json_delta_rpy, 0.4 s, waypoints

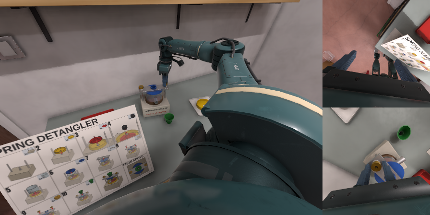R 464 -578 188, 1 0 -100, -42 91 0, 34. L 463 230 390, 0 0 -100, 0 -100 0, 110. Base. Head -51 41. Camera 82 -65 556, 47 -58 -66, -78 -63 0

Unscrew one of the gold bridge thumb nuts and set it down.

{"right": {"position": {"x": 0.0, "y": -0.1, "z": 0.0}, "rotation": {"roll": 0.3, "pitch": 0.1, "yaw": 8.5}, "grip": 0.18}, "left": {"position": {"x": 0.1, "y": 0.1, "z": -0.1}}, "base": {"forward": -0.2, "left": -0.1, "turn_left": 0.0}, "head": {"pan": 0.2, "tilt": -0.1}}
